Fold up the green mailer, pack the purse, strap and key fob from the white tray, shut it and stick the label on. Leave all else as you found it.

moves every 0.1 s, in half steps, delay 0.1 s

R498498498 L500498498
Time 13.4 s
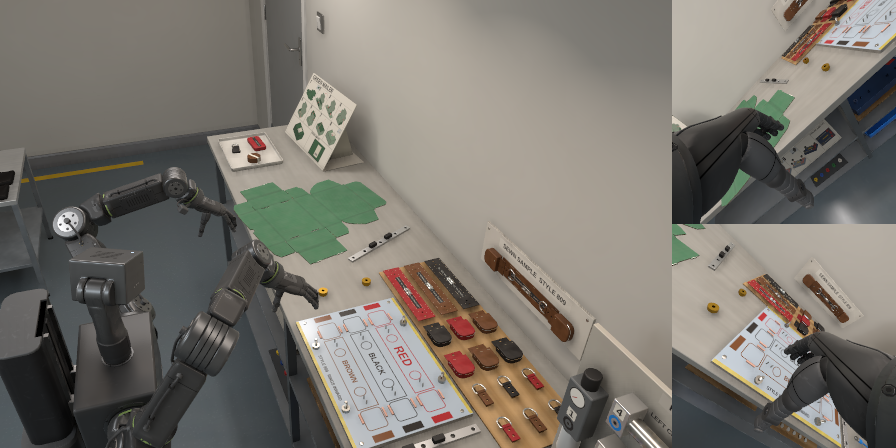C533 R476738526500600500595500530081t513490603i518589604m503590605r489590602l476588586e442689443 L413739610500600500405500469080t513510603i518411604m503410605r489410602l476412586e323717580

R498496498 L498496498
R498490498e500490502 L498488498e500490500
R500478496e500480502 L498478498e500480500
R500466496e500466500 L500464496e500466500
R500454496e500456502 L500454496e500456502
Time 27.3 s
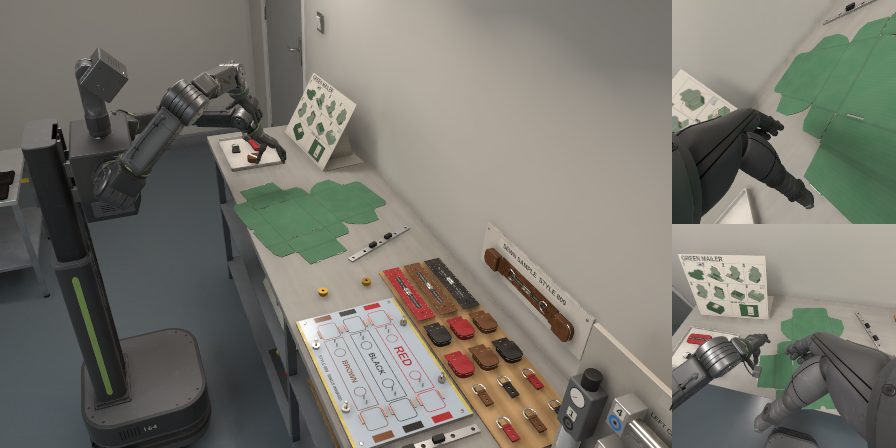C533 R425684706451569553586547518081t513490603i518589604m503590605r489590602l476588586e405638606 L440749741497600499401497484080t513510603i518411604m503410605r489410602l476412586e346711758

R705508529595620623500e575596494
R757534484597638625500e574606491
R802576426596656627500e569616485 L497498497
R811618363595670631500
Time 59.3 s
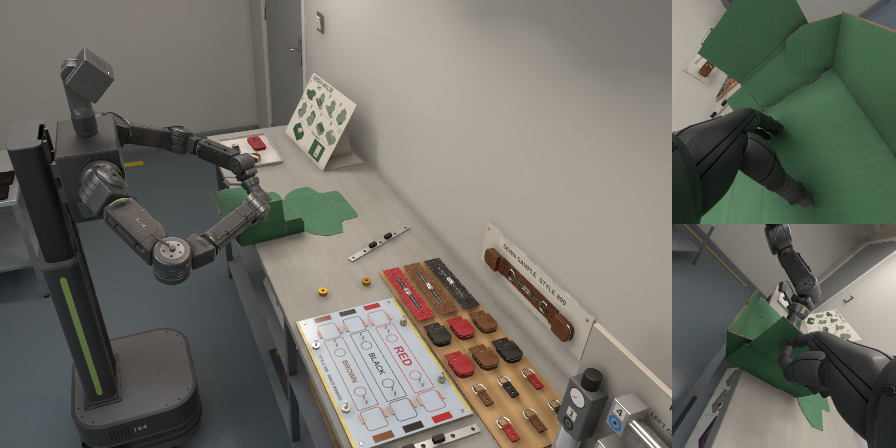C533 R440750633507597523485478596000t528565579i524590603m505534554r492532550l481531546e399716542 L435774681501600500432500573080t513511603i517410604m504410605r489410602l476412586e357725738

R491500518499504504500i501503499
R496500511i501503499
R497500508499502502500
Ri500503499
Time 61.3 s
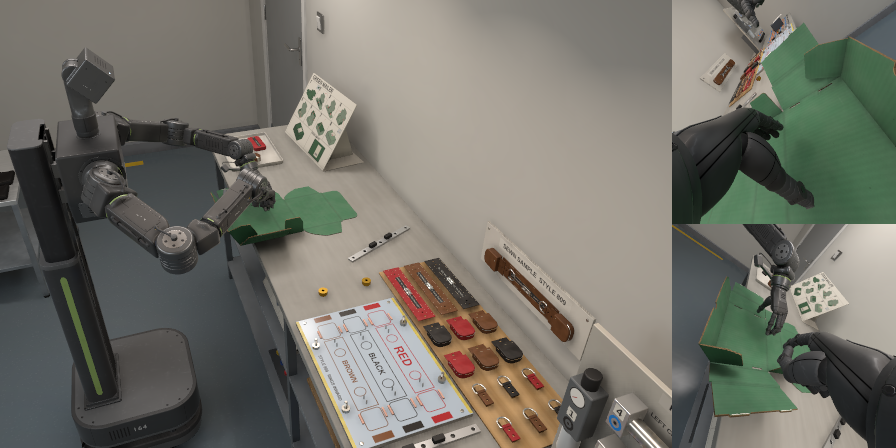C533 R443735632502600508516491598000t528565579i524593602m505534554r492532550l481531546e402708543 L434762691506600493435509575080t513511603i517410604m504413606r489410602l476412586e352721745

R453508593497526501500e536508554 L484472620477486498500
R456514595497524501500 L479484627478482502500
R465522596497520501500 L476490628478480502500
R475526597495516502500 L476492628477480504500
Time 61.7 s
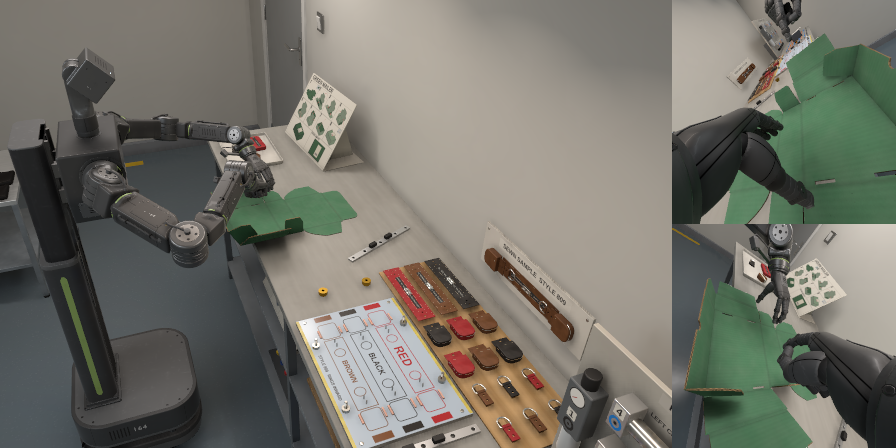C533 R436737647502600506530494595000t528565579i525593602m505534554r492532550l481531546e408709551 L431757710508598481430520569080t513511603i517410604m503411605r489410602l476412586e342720752

R481532597495514502500 L476492628477480504500
R483534598495514502500 L476492628477480504500
R483536598496514500500 L477490626477480504500e474492514
R484534596496514500500 L477492626477480504500
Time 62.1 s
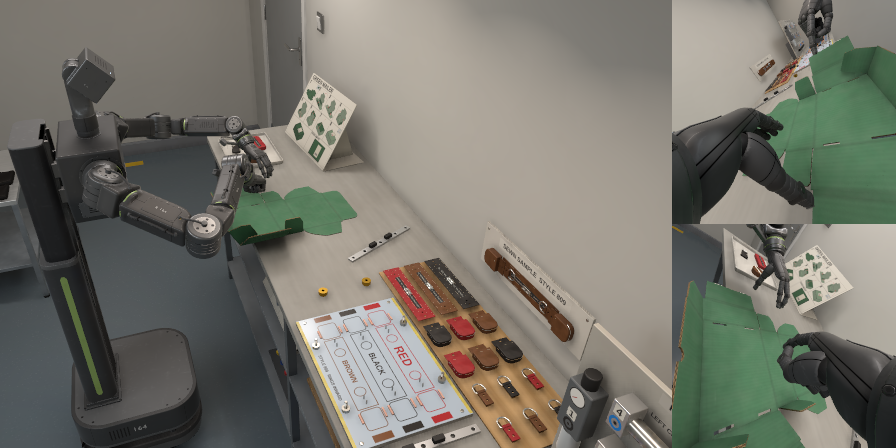C533 R433742663501600502538497592000t528565579i525593602m505534554r492532550l481531546e414713566 L428755731509595469422526557080t513511603i517410604m503411605r489410602l476412586e334721756

R487528581496512500500 L481492604482482504500
R492518550 L487494565
hold
hold
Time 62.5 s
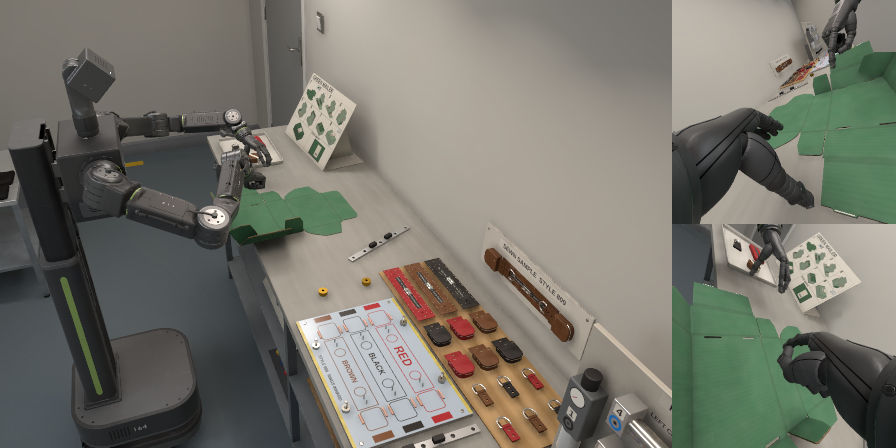C533 R431747676500600500544500590000t528565579i525593602m505534554r492532550l481531546e416716580 L425754746510591460417530547080t513511603i517410604m503411605r489410602l476412586e331719758

hold
hold
hold
hold
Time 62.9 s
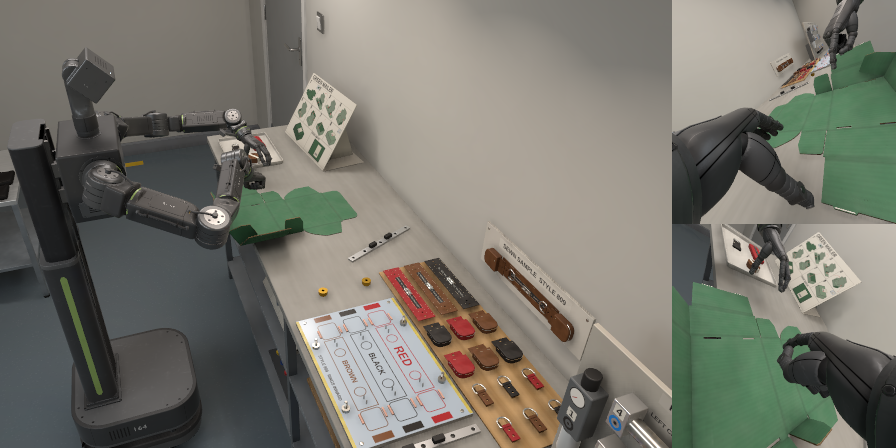C533 R431747676500600500544500590000t528565579i525593602m505534554r492532550l481531546e416717581 L425754747510591461417530547080t513511603i517410604m503411605r489410602l476412586e331719758

R498498495
hold
hold
hold
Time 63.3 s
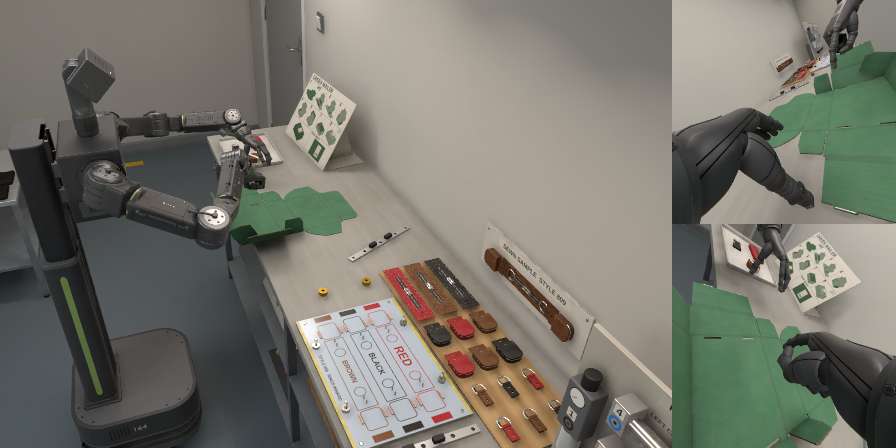C533 R431747676500600500544500590000t528565579i525593602m505534554r492532550l481531546e416717581 L425754747510591461417530547080t513511603i517410604m503411605r489410602l476412586e331719758

hold
Rt500499502i499500500
Rt499488514i498499502m500498510r500498504l500500501
Rt495465525i495498502m500509534r500497520l502496510
Rt490442524i494497502m499535548r498521548l500505534
Rt488437512i495497501m499555540r498551549l496533544
Rt489454502m499548520r498561531l493559530
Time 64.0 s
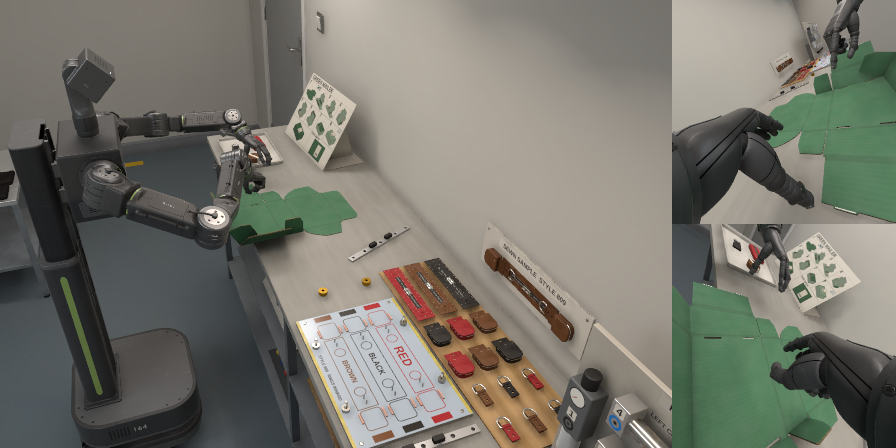C533 R431747676500600500544500590016t524537602i520591603m504540586r492529571l482527558e416717580 L425754747510591461417530547080t513511603i517410604m503411605r489410602l476412586e331719758

Rl497549510
Rt497490497m500511499
Rt499496499m500504499l500508496
Rl499506497
